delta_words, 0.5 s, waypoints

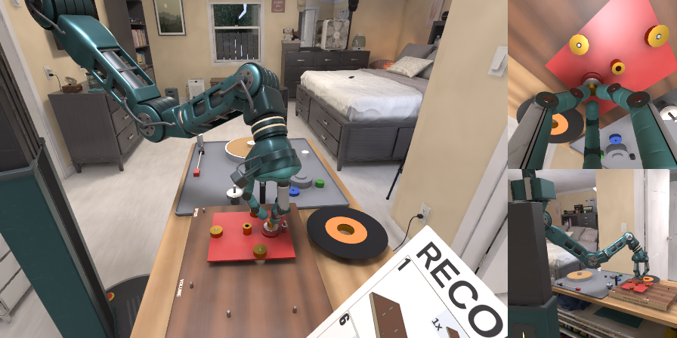R 32 320 418, 0 100 0, -39 0 92, 12, tips 0 -12 153, 13 7 153, -14 8 152. Base. Camera 423, 0 47 88, 100 1 0

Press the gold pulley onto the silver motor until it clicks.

R right 0 close 12t500508499i491495500m507495500 B500500500
